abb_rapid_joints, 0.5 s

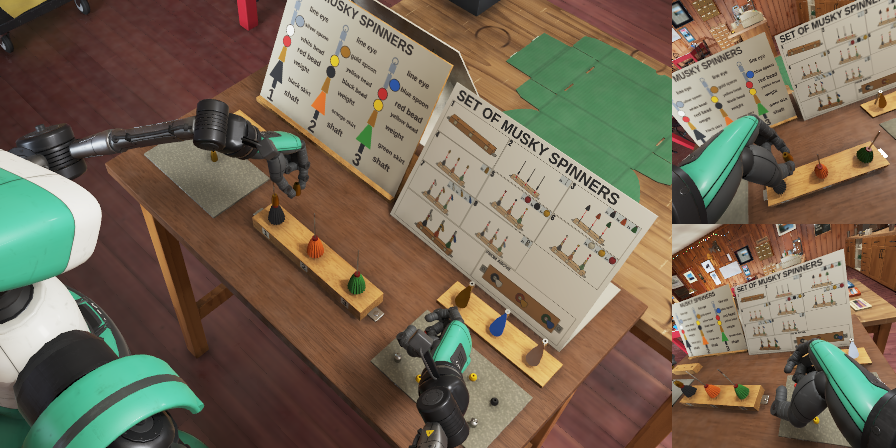R joints 61 88 -77 110 -44 17 -173, 490 -264 154, 12 81 -58, 99 -15 1, 11, tips 18 28 106, 18 65 107, 6 43 74, -10 40 66, -22 39 60. L joints 55 35 -48 111 40 -84 65, 524 59 182, 2 -30 -95, -100 -8 1, 3, tips 15 -34 124, 16 -59 125, 7 -45 63, -10 -42 56, -22 -42 51. Torso joints 312. Base. Camera -10 -590 1181, 42 43 -80, 72 -69 1
T_ROB_R: MoveAbsJ [61.4,87.9,-77.4,110.3,-44.4,16.9,-173.0], vmax, fine, tool0;
T_ROB_R: g_MoveTo 11.1;
T_ROB_R: Set_thumb [17.5,28.1,106.1];
T_ROB_R: Set_index [17.5,65.1,107.5];
T_ROB_R: Set_middle [6.1,43.4,74.4];
T_ROB_R: Set_ring [-10.0,40.2,66.0];
T_ROB_R: Set_little [-21.5,39.1,59.6];
T_ROB_L: MoveAbsJ [55.3,34.5,-47.9,111.3,39.6,-84.5,65.3], vmax, fine, tool0;
T_ROB_L: g_MoveTo 2.5;
T_ROB_L: Set_thumb [14.9,-34.3,124.4];
T_ROB_L: Set_index [15.7,-59.0,125.1];
T_ROB_L: Set_middle [7.0,-44.6,62.9];
T_ROB_L: Set_ring [-10.4,-42.2,55.9];
T_ROB_L: Set_little [-21.9,-41.7,50.6];
Set_torso [311.8];
Set_base [0.0,0.0,0.0];

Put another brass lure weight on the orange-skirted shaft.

T_ROB_R: MoveAbsJ [61.6,88.1,-77.3,110.4,-44.4,17.0,-172.8], vmax, fine, tool0;
T_ROB_R: g_MoveTo 10.9;
T_ROB_R: Set_thumb [17.5,28.0,106.1];
T_ROB_R: Set_index [17.5,64.3,107.5];
T_ROB_R: Set_middle [6.0,43.5,74.6];
T_ROB_R: Set_ring [-10.1,40.5,66.6];
T_ROB_R: Set_little [-20.9,39.1,60.3];
T_ROB_L: MoveAbsJ [57.3,30.9,-51.0,110.6,37.5,-85.9,68.5], vmax, fine, tool0;
T_ROB_L: g_MoveTo 0.5;
T_ROB_L: Set_thumb [15.9,-42.3,121.2];
T_ROB_L: Set_index [16.5,-50.8,122.3];
T_ROB_L: Set_middle [6.9,-44.6,62.8];
T_ROB_L: Set_ring [-10.7,-42.4,55.7];
T_ROB_L: Set_little [-21.5,-41.7,50.4];
Set_torso [310.6];
Set_base [0.0,0.1,0.0];
